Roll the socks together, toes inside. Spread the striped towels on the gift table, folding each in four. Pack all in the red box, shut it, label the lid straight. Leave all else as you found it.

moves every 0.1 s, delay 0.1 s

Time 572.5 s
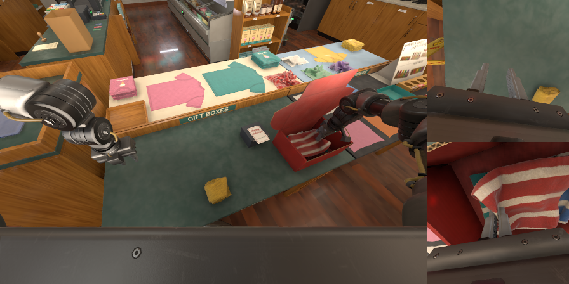C555 R645661364506599511406509467005e626562303 L419624310495599514594500534036e368530297 E500554

hold
hold
R501499500500500500540
R502499501
R502499501
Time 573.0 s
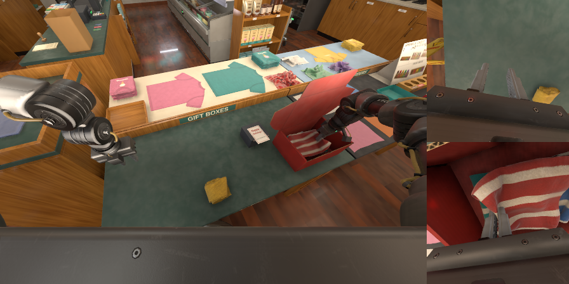C555 R646661364504599511406507467005e625563304 L419624310495599514594500534036e368530297 E500554

R503499501
R503498500
R503498500
hold
hold
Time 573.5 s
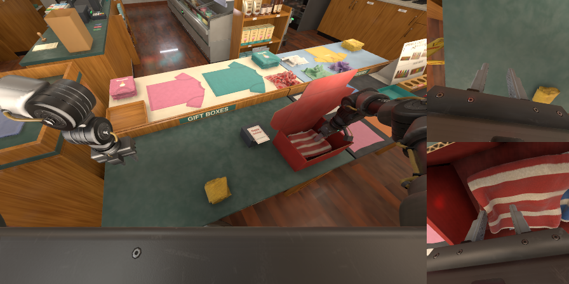C555 R647661365503599511406507467045e625563304 L419624310495599514594500534036e368530297 E500554

hold
R499491500500500499500
R499480499500500498500
R497469498501500498500
R495464496501500498500
R491462494500500498500
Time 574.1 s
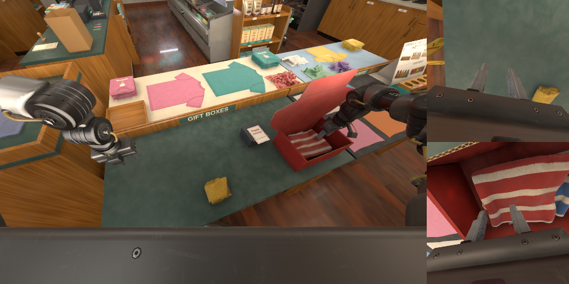C555 R647652364506599512406509467045e628558302 L419624310495599513594500534036e368530297 E500554

R487463492
R482465490498500499500
R479466489
R474468487498501500500
R472470485498501500500
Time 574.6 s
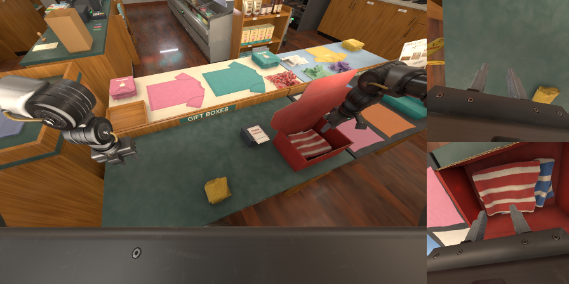C555 R639635360508599510406511467045e634545296 L419624310495599513594500534036e368530297 E500554

R474477487
R481484490
R489493494
R496498498
R500501500499500500500
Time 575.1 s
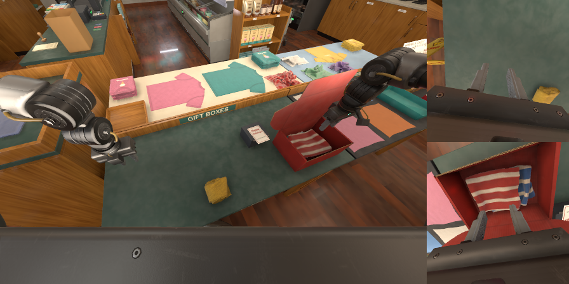C555 R630626355509599509406511468045e637539292 L419624310495599514594500534036e369530297 E500554

R500500500
hold
R493499496499498500519
R483498491499494501500
R469496485498488501500
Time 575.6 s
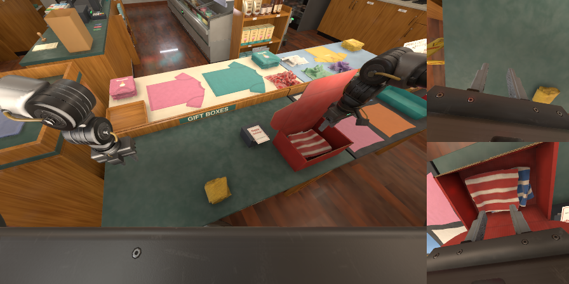C555 R629626354509599508406511467045e636539293 L419624310495599514594500534036e368530297 E500554

R457494479497483501500e500491498
R450494476496480501500e496488502
R449495475496480501500e491483506
R452498477496480501500e490487508
R456500480497480501500e489491510
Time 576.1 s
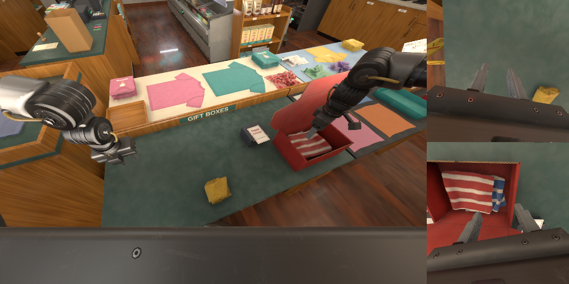C555 R606624344505600505420507440064e635535293 L419624310495599514594500534036e368530297 E500554

R457502481497479501500
R459503483498479501500
R460505484498479501500
R462506485498479501500
R462506485498479501500
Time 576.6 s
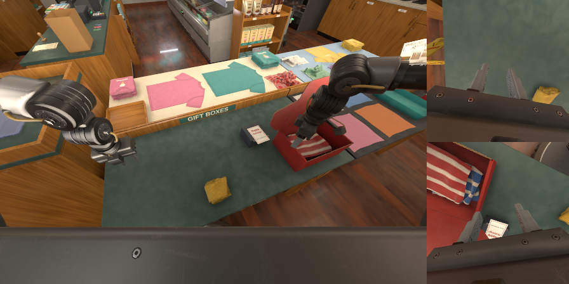C555 R588625336503600503444504417064e629533299 L419624310495599514594500534036e368530297 E500554

R464507485499480501500e481499516
R465508486499480501500
R466508487499479501500
R466508486498479501500
R467507487498479501500
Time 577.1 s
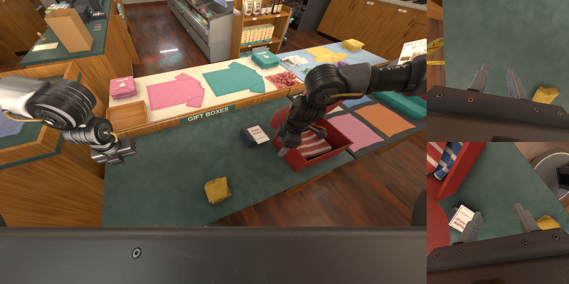C555 R570629329501600502476502403064e619533307 L419624310495599514594500534036e368530297 E500554

R468507487499480501500
R468507487500480501500
R469507486500480500500
R469506486500479500500e469501516
R470506487499479500500e471501514
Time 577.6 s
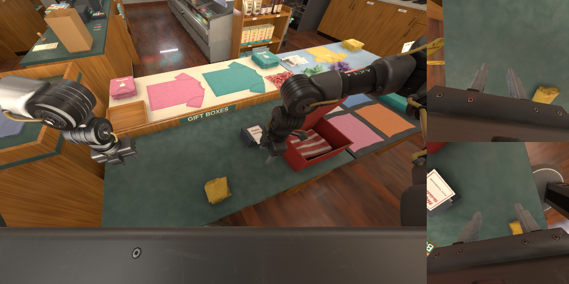C555 R552633321500600501515501401064e607536315 L419624310495599514594500534036e368530297 E500554

R470506487499479500500e470503513
R470507487500479500500e469505513
R471506487500480501500e468504511
R471507487500480501500
R473507487500480500500
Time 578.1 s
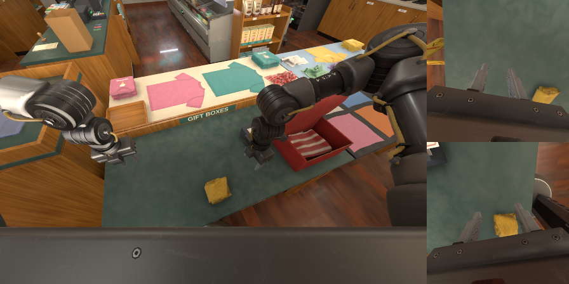C555 R537636315500600500549500413064e591537322 L419624310495599514594500534036e368529297 E500554

R473507488500479500500
R474507488500479500500
R475507488500479500500
R476508488500480500500
R476508489500480500500
